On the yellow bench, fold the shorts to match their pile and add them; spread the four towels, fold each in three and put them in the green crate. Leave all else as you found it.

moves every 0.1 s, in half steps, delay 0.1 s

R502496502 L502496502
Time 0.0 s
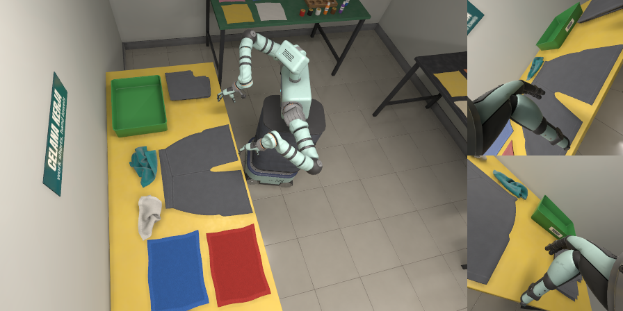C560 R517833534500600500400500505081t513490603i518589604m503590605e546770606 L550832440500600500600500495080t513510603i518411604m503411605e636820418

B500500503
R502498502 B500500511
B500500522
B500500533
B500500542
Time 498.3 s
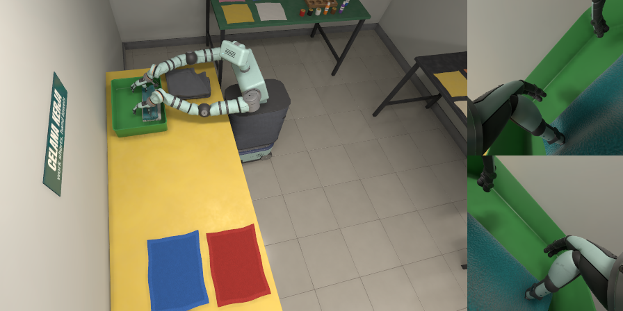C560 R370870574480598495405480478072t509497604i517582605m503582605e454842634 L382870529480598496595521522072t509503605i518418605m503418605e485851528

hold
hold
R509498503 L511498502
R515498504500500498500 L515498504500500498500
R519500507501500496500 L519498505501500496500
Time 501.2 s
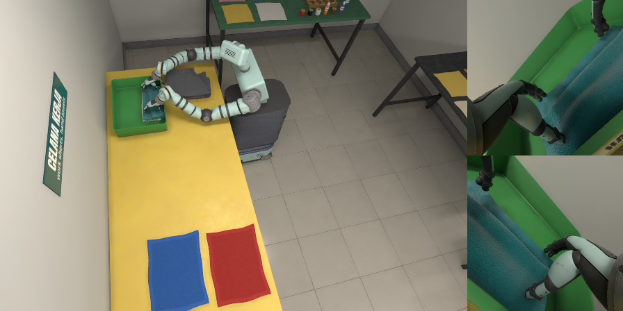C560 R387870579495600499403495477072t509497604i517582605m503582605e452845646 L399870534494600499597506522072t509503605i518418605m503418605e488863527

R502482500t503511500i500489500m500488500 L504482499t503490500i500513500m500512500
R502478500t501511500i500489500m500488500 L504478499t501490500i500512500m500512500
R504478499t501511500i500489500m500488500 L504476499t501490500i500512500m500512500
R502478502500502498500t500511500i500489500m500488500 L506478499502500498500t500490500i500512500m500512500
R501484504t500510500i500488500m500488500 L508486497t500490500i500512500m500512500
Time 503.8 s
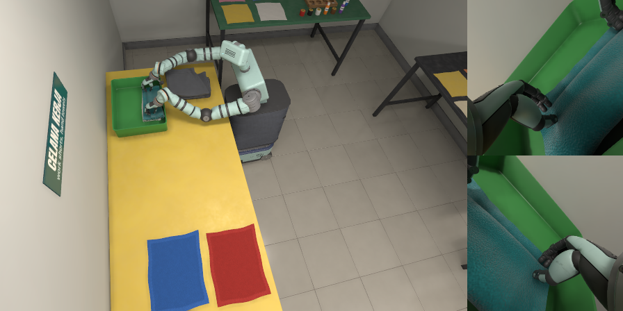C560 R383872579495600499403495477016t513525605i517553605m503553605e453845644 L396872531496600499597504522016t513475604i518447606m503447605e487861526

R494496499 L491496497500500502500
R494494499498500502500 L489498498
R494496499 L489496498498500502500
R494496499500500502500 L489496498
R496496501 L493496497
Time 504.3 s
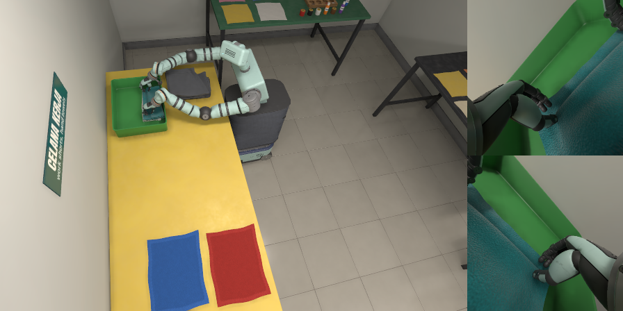C560 R380872579495600498403494477016t513525605i517554605m503553605e453844641 L392872530494600499597506523016t513475604i518447606m503447605e486857527

R500496500 L498496498500500502500
L500498500
hold
hold
R502498502
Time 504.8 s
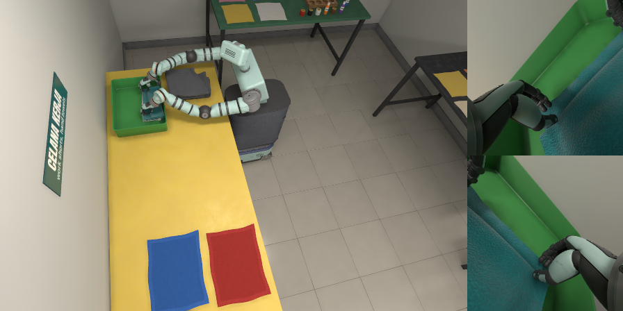C560 R379872579494600499403494477016t513525605i517554605m503553605e453843640 L390872530493600498597507523016t513475604i518447606m503447605e485855527

hold
hold
hold
R504490501t500496500i500504500m500504500 L506492499t500503500i500496500m500496500
R505486503 L508486499
R507482505t500497500 L512478500500500498500
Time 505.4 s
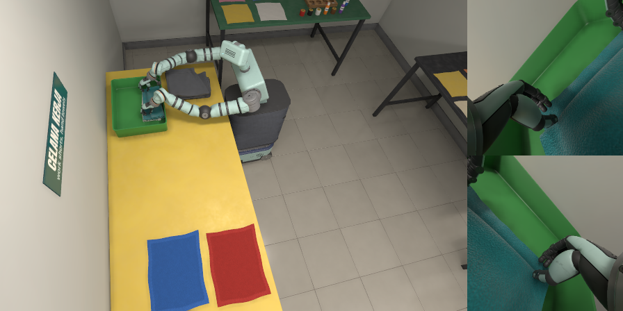C560 R379871579494600499403494477017t513525605i517554606m503554605e453843640 L390872530493600498597507523017t513476604i518446606m503446605e485855527

R509478505500500498500i500501500 L514476500502502498500
R509478507499500496500 L518478499501502496500
R510484509501500496500 L522484498
R514492510 L524490500501500496500
R518498509502502498500 L527498502501500496500e503510491
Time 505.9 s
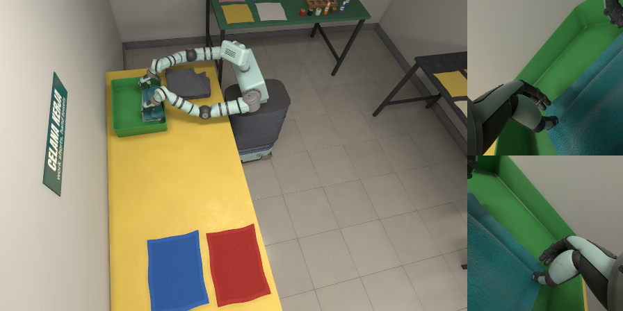C560 R380867580496600499403496477023t513522605i517557605m503557605e453841641 L394867529496600499597504522022t513478604i518443606m503443605e486855526

R520502509501500496500 L527502506501500496500
R519506505499500496500 L525506504501500496500
R513512504499500496500 L517512503
R507516503 L509518503
R504514501 L504516501
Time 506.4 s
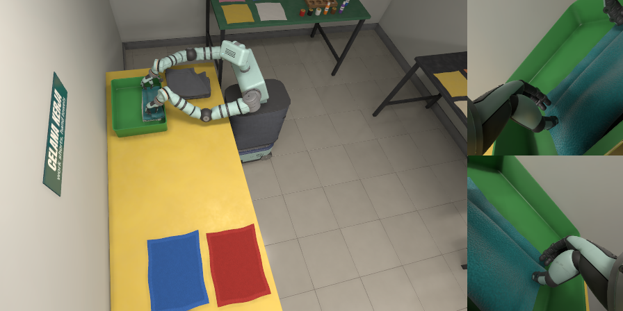C560 R384869582499600500403499477023t513522605i517557605m503557605e453843644 L399869530499600500597501522022t513478604i518443606m503443605e487861525

R504510501 L504510499
hold
hold
hold
hold
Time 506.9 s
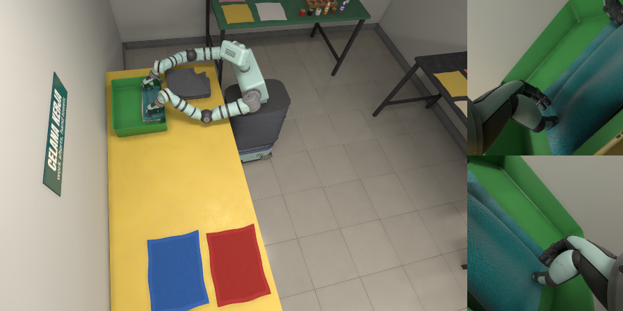C560 R384872582500600500403500477023t513522605i517557605m503557605e453845645 L400873530499600500597501522022t513478604i518443606m503443605e488863525

R502500500 L502500500
R502502500 L502504500500500498500
R502502502 L502504502
R502502502502500500500 L502504502
hold
R504498499
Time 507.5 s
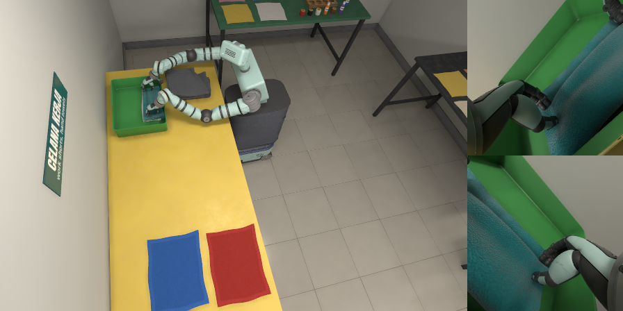C560 R384873582500600500403500477023t513522605i517557605m503558605e453845645 L399874530500600500597500522023t513478604i518443606m503443605e488863525

hold
hold
R504500501 L504500499500498500500t500501501
R504500501498502500500 L504502499
R502500502 Lt499501501
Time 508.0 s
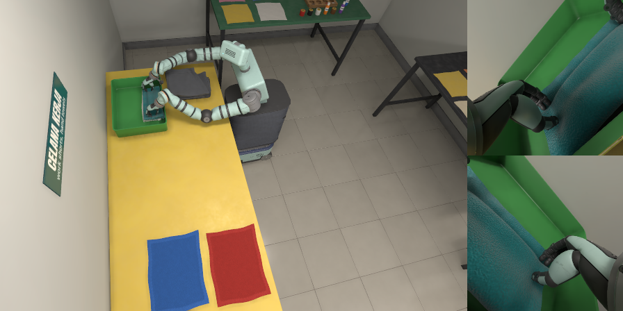C560 R384874582500600500403500477023t513522605i517557605m503558605e453846644 L399875530500600500597500523023t513478605i518443606m503443605e488863525

R502498502
hold
Rm500499500
Rt500504500i500496500m500497500 Lt500495500i500504500m500503501
Rt500506500i500494500m500495500 Lt500493499i500506500m500505500
Rm500495500 Lt500493499i500506500m500505500
Rt500506500i500494500m500495500 Lt500493499i500507499m500507499
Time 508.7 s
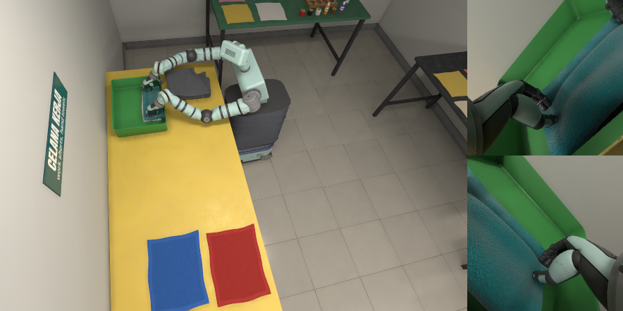C560 R384874582500600500402500478017t513525605i518554606m503555605e453846645 L399875530500600500597500523016t513475605i518446606m503445606e488863525

Rt500506500i500494500m500494500 Li500507500
Rt500506500i500494500m500494500 Lt500496500m500506500
Rt500507500i500493500m500494500 Lt500496500i500506500m500505500
Rt500508499i500492499m500494500 Lt500496500i500507499m500506500
Rt500509499i500490498m500494500 Lt500495500i500507499m500506500
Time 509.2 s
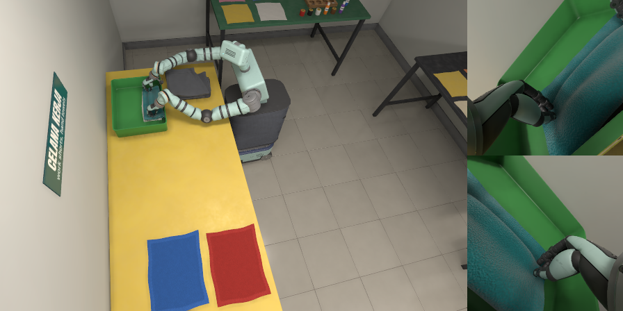C560 R384874582500600500402500478006t513529606i518548607m503547606e453846645 L399875530500600500597500523003t513469605i518454606m503452606e488863525

Rt500504498i500494498m500494499 Lt500495499i500507498m500506499
Rm500493499 Lt500494500m500506499
Rt501511497i499493498m501497498 Lt500494500m500506500
Rt502517496i499490497m501497498 Lt501493499m500504500
Rt503522493i498487495m501496497 Lt501493498i499504499m500502499
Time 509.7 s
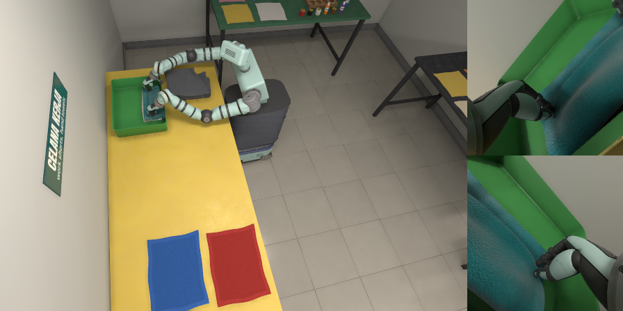C560 R384874582500600500402500478002t512529606i518544606m503543606e453846645 L399875530500600500597500523000t512466606i518460605m503460606e488863525

Rt502521493 Lt502486496i499507497m501504498
Lt502481494i498511495m501506497
Lt503481493
hold
hold
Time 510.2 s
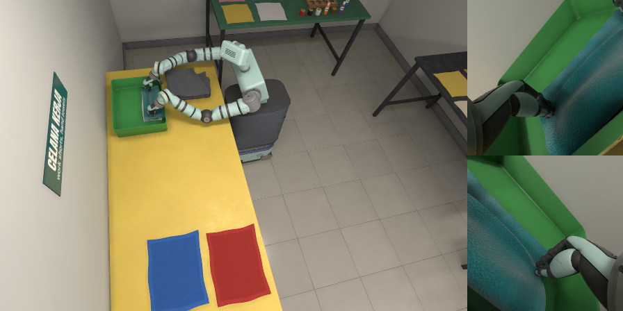C560 R384874582500600500402500478000t512531606i518542605m503544606e453846645 L399875530500600500597500523000t512461605i520460605m503461606e488863525

hold
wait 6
R502494502 L502494502
R502490502 L502490502
R502486500500498500500 L500486502
R500482500 L500482500
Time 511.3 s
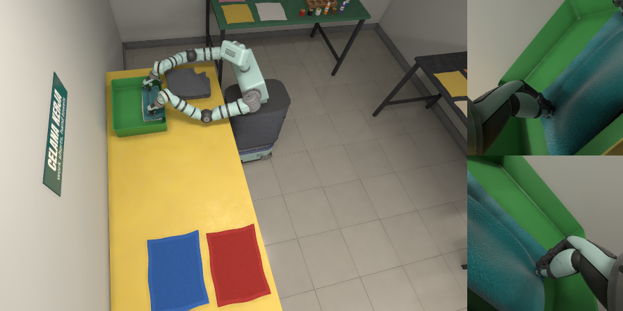C560 R384873582500600500402500478000t512531606i518542605m503544606e453845645 L399874530500600500597500523000t512461605i520460605m503461606e488862525

R500480500 L500478500
R502480500 L500478500
R502484500 L502484500500502500500
R502488500 L502488500
hold
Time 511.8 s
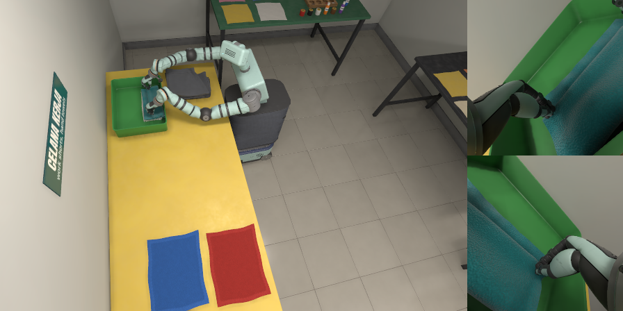C560 R383869582500600500403500477000t512533605i517538604m503545607e453843643 L398870530501600500597499523000t512461605i520460605m503461606e487859526

Lt501500500i498500500m500499499
R504496501 L504496501t501502500i498498500m500497499
hold
Lt500500499
hold
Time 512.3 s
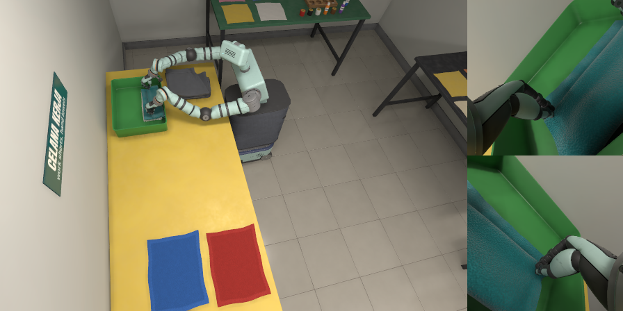C560 R383869582500600500403500477000t512533605i517538604m503545607e453843643 L398869530500600500597500522000t512464605i518459605m503459605e486858526

Lt501497498i501499500
Li501499500m500501500
Lt501496499
Lt501496499i500499500
hold
Lt501497499i500498501
hold
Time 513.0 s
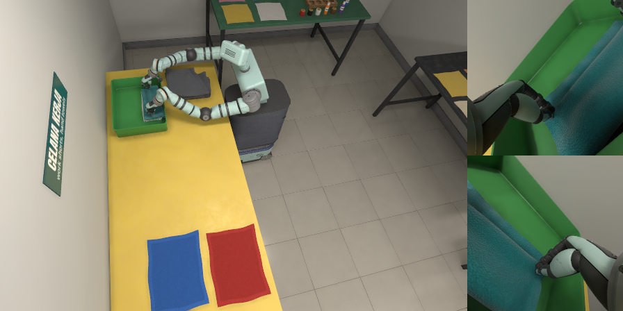C560 R383869582500600500403500477000t512533605i517538604m503545607e453843643 L398869530500600500597500522000t511465605i518460605m503458605e486858526

hold
Lt501496499
Li500501500
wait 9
Lt501496499
hold
hold
Lt501497499
hold
hold
hold
hold
hold
Li500502499m500502499
hold
Lt501496499
Li499502499
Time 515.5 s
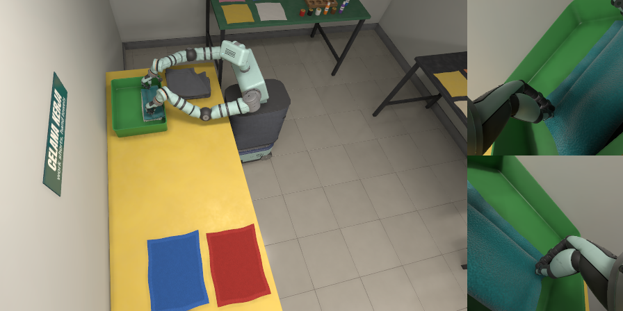C560 R383869582500600500403500477000t512533605i517538604m503545607e453843643 L398869530500600500597500522000t511464604i519458605m503458605e486858526

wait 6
Li500502500
hold
hold
Lt501497499i500501500
Lt501498499m500501500
hold
hold
hold
L502496500500500498500t501498500
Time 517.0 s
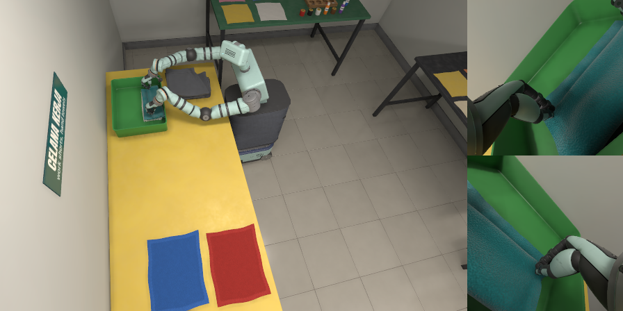C560 R383869582500600500403500477000t512533605i517538604m503545607e453843643 L398869530500600500597500522000t511465604i519458605m503458606e486858526

L502496500501500496500t501503500i500495501m500495500
L502496500501500494500t501511500i501486501m499487500
L500496500502500489500t501516500i501483501m500481501
L500496500502500488500i500485499m501487500
L500496500502500489500i498492499
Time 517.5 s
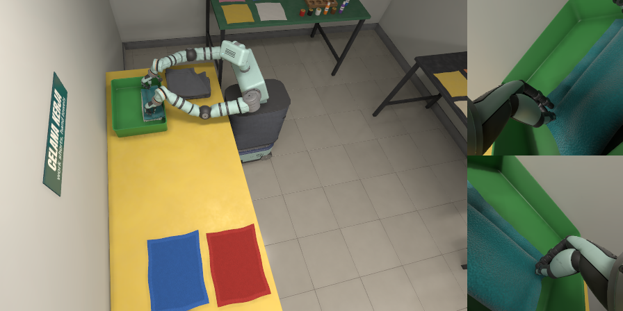C560 R383869582500600500403500477000t512533605i517538604m503545607e453843643 L398869530506600501597494522012t512473605i519449607m502448606e485854527

L500496500502500489500m501498499
L502496500502500489500
L504496499503500491500
L504496499501500494500
hold
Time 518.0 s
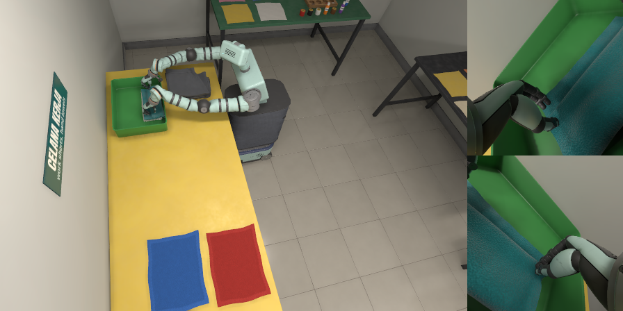C560 R383869582500600500403500477000t512533605i517538604m503545607e453843643 L397869530517599504596483522027t512481605i517441606m504440605e483843530

hold
hold
hold
hold
L512496502
hold
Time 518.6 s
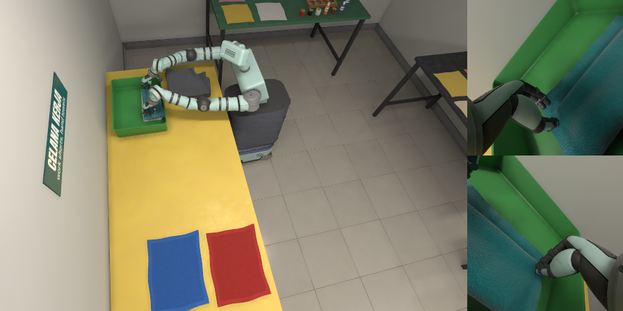C560 R383869582500600500403500477000t512533605i517538604m503545607e453843643 L396869529518598504596482522028t512481605i517441606m504440605e483840530

hold
hold
L506502501
L506506501502500500500
L508510501502498498500
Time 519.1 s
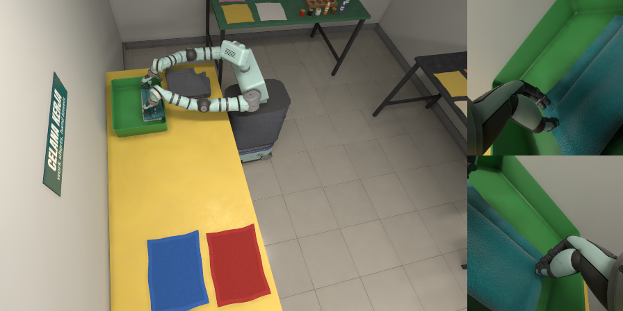C560 R383869582500600500403500477000t512533605i517538604m503545607e453843643 L397870530518598504596482522028t512481605i517441606m504440605e483842530

L508514501
L506516501502500498500
L506516501
L508512501
L508508501500500500500
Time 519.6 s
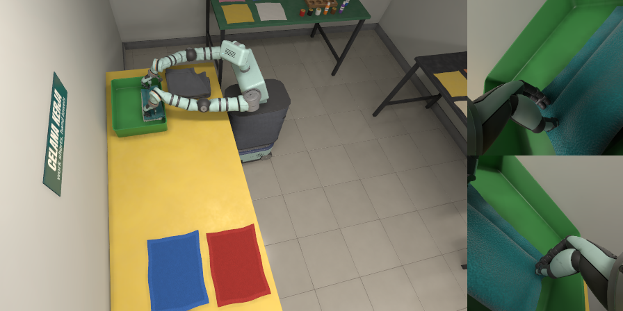C560 R383869582500600500403500477000t512533605i517538604m503545607e453843643 L397874530520598505595479522028t512481605i517441606m504440605e483842530

hold
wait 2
Lt500494500i500506500m500505500
L510498500
L512498502t500494500i500507500
L512498502t500495500i500507500m500505500
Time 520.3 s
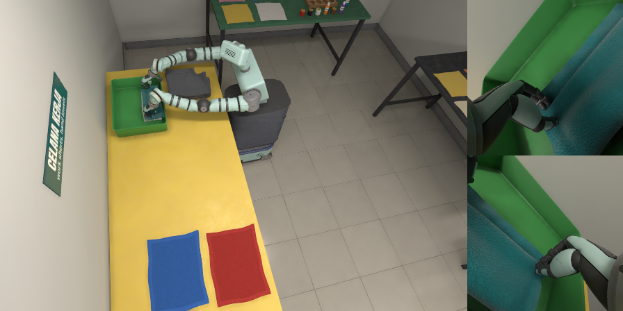C560 R383869582500600500403500477000t512533605i517538604m503545607e453843643 L397875530520598505595479522021t512478605i517445606m504444605e483844530

L514498502t500495500i500507500m500505500
L514498502t500495499i500507499
L512498502t500494500i500508499m500505500
L512498502t500495500i500507499m500505500
L511498502t500495500i500506499m500505500
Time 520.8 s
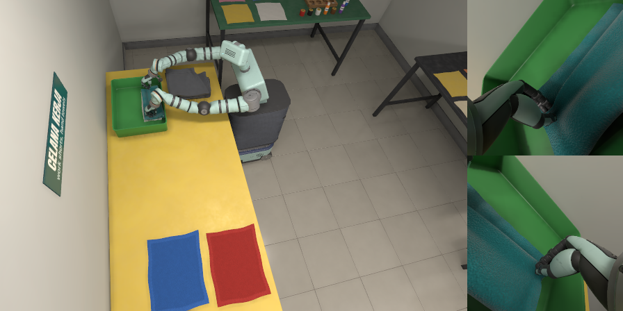C560 R383869582500600500403500477000t512533605i517538604m503545607e453843643 L399875530520598505595479522008t513472605i517454606m504450605e484848529

L509498503500502498500t500493499i500507498m500505500
Lt500492499i500505499m500505500
Lt500497499i500502499m500506499
Lm500507499
Lm500507499
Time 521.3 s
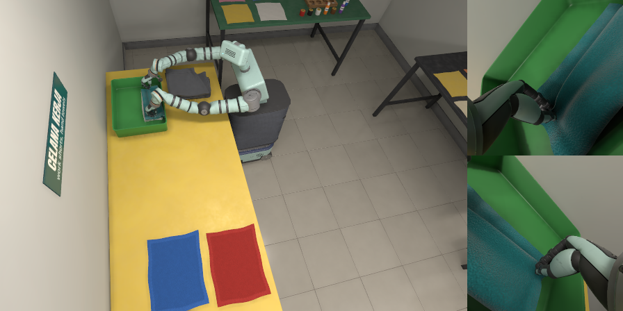C560 R383869582500600500403500477000t512533605i517538604m503545607e453843643 L400876530521598505595479522003t513471606i518456606m504455606e484849529

Lt500489497i499506498m500502498
Lt501483495i499509497m500503497
Lt501478493i499511495m500504496
L506494501498500502500
L506490499499500504500
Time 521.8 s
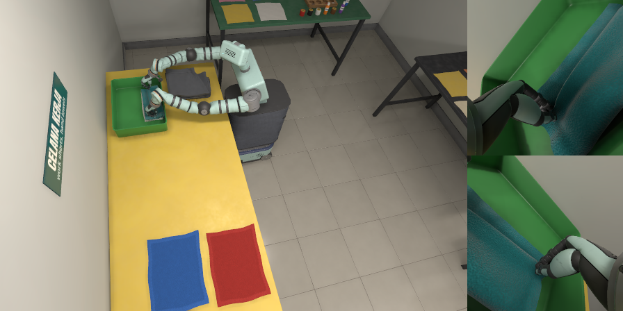C560 R383869582500600500403500477000t512533605i517538604m503545607e453843643 L400876530521598505595478522001t513471606i519458606m504457606e484849529

L504484499499500506500
L504480499499500506500
L504478499499500506500
L502480500499500506500
L502484500499500506500
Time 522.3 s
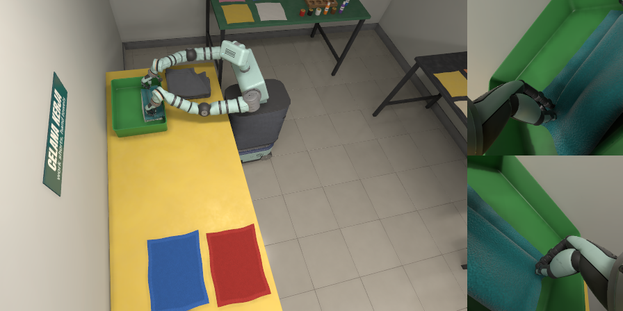C560 R383869582500600500403500477000t512533605i517538604m503545607e453843643 L399872530516599504596484522000t513470605i522458605m503457605e484850528

L504486501
hold
hold
hold
hold
L504496499
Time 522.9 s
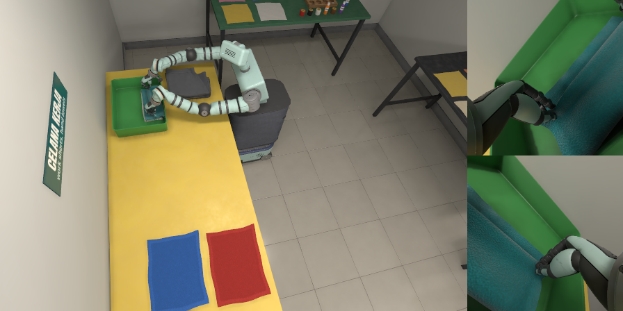C560 R383869582500600500403500477000t512533605i517538604m503545607e453843643 L399870530513599503597486522000t513470605i522458605m503457605e484850528

L502496500
hold
hold
hold
R504492501 L506492501500500502500
R504486501 L508486501
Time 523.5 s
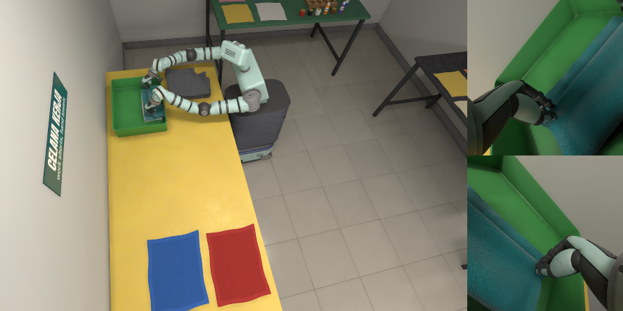C560 R383869582500600500403500477000t512533605i517538604m503545607e453843643 L398870530513599503597486522000t513470605i522458605m503457605e484850528

R506480501 L508480501499500504500
R507476503 L508476501
R507474503 L508474501499500504500
R504474501 L509472503499500504500
R504476501502500502500 L506474501499500504500
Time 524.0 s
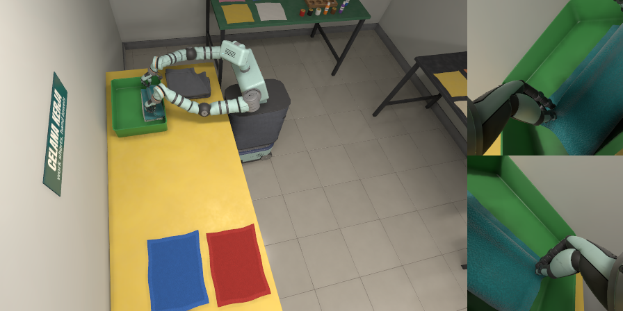C560 R384864582500600500403500477000t512533605i517538604m503545607e453840643 L399864530510600502597490523000t513470605i522458605m503457605e484850528

R504476501 L506474501499500504500
R504476501 L506474501499500504500
R504476499498500502500 L504474501499500506500
R500478500 L500476500499500506500
R496484501500500502500 L498482498499500508500
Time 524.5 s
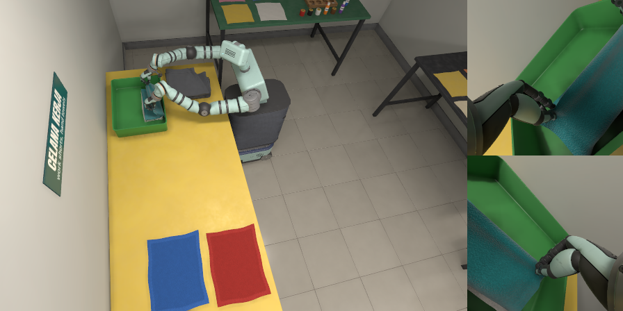C560 R383858582499600500403499477000t512533605i517538604m503545607e453837642 L399858530505600501597495523000t513470605i522458605m503457605e484849528

R491494497501500504500 L493494497499500506500
R487504496499500504500 L487506494499500504500
R487508496 L485508494499500504500
R487510496498500502500 L487508496
R487510496501500504500 L487510496499500504500
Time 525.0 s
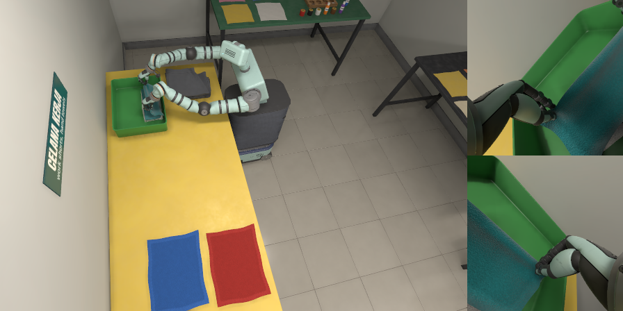C560 R379859581497600499403497477000t512533605i517538604m503545607e453836639 L395859529500600500597500523000t513470605i522458605m503457605e484847527

R488510498501500504500 L488510498
R488510498 L489512498501500504500
R489512498498500502500 L489512496499500504500
R491514497499500504500 L491514495499500504500
R490514500 L493514497
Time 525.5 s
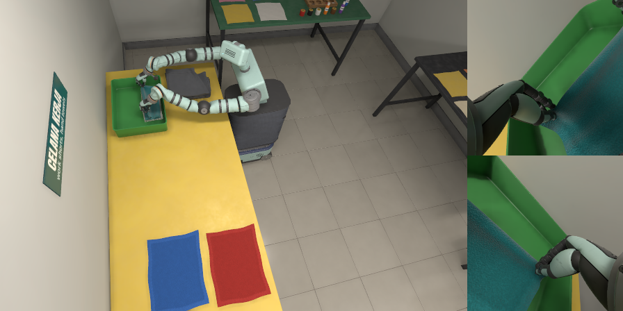C560 R375863579494600499403494477000t512533605i517538604m503545607e454837635 L390863528497600499597503523000t513470605i522458605m503457605e484845528

R491514497498500502500 L493514497499500504500
R493512497499500504500 L493514497
R494514501 L494516499
R496514501500500502500 L496516499501502504500
R498514498499500504500 L498518498
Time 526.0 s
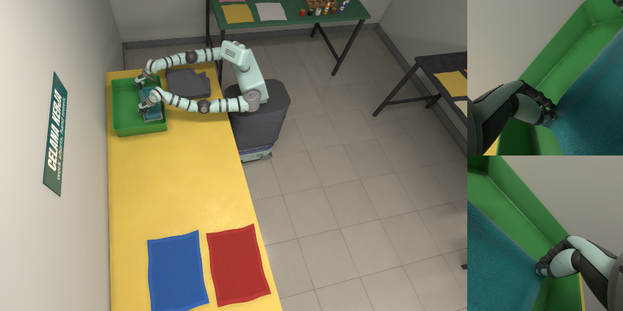C560 R371868578492600498403492477000t512533605i517538604m503545607e455837632 L386868527495600499597505523000t513470605i522458605m503457605e483843529

R498514498 L500518498498500502500
R500512502 L502512500498500502500
R505506503500500502500 L504510501500500502500
hold
R507498503
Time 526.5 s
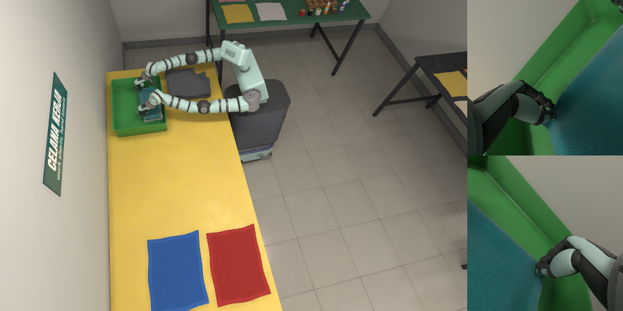C560 R369871578489599498403489477000t512533605i517538604m503545607e455839630 L384873526493600498597507523000t513470605i522458605m503457605e483845529

hold
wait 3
R509496503
R511496504 L510496500
hold
hold
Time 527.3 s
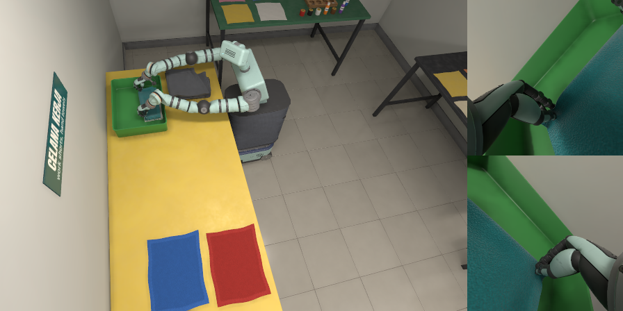C560 R369871578489599498403489477000t512533605i517538604m503545607e455840631 L385872526493600498597507523000t513470605i522458605m503457605e484846529

hold
Rt502515494i500496498m500494496 L504498501500500502500t501484494i495509496m500503498
R504496501498500502500t501502498i501508502m500505499 L504496499499500504500t500497498i496498500m500493500
R502494502499500504500t501485499i501522502m500517499 L502494500499500504500t500513499i497482501m500485500
R500494502499500504500t501477500i501525502m501521499 L500494500499500504500t501520499i499478500m501482500
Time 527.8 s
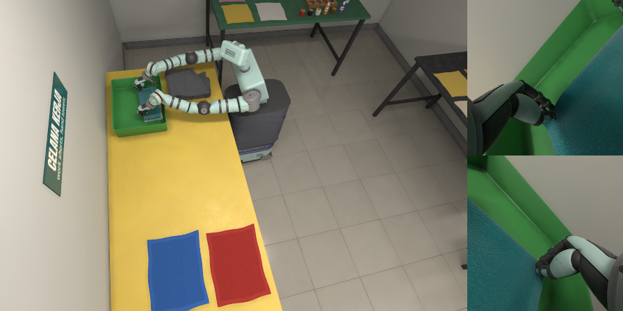C560 R369871578488599497403488477000t512534604i518542605m503548606e455840631 L384872526491600498597509523002t512470605i519455606m503453605e484846528

R500494500499500504500t501477500i499525499m501519499 L500494500499500506500t501521500i499477499m501482500
R500494500499500506500t500487500i499514499m500510500 L502496500499500506500t500512500i499487499m500487500
R500492500499500506500i499506499m500503500 L502496498497500507500t500504500m500493500
R500494502499500504500i500501500 L500494500497500507500i500499500
R502494502499500504500 L500494500499500506500
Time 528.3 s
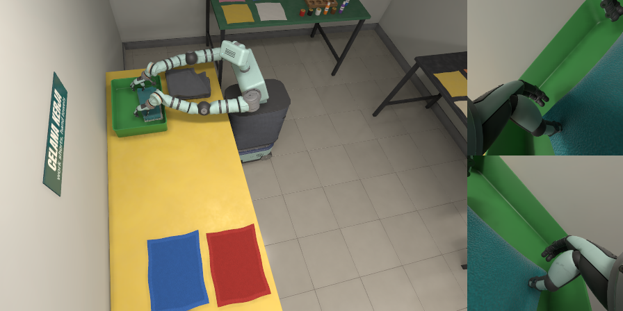C560 R367870578484599496404483477045t513511605i517568605m503569605e455840631 L382872525486599496596515523044t513489605i518432605m503432605e484847528

R502494500499500506500 L500494500499500506500
R502494500499500504500 L500494500499500506500
R502496502498500502500 L502494500
hold
R507496503
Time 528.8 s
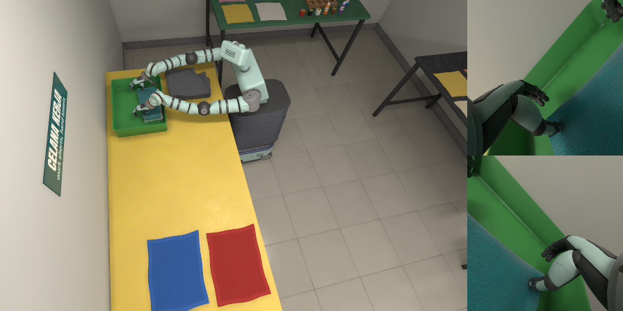C560 R366870577480598495405480478045t513511605i518568605m503568605e455840631 L380871525482598495596519523044t513489605i518432606m503432605e484847528

hold
hold
R509484503 L508484501
R511470504502500498500 L512470500500502500500
R517456505501500494500 L518454501502502498500
R525448506501498492500 L525446502503500493500
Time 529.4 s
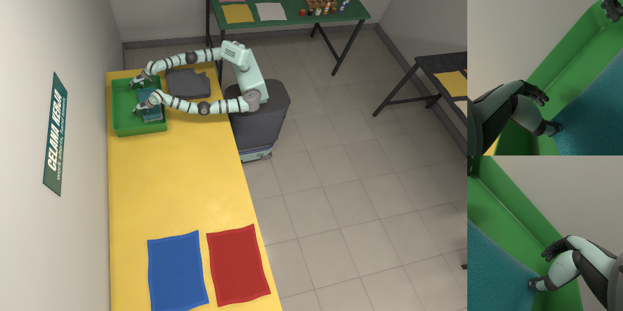C560 R367866577482598496404481478045t513511605i518568605m503568605e455839632 L381867525482598496596518522044t513489605i518432606m504432605e484847528

R538452510502498489500e496478515 L536452506502498489500
R549462512504498489500 L546460510502498488500
R553470515502498489500 L553466511502498489500
R553472515502498489500 L557470511503498491500e504520489
R555474515502498489500 L559470510503498491500e505518491
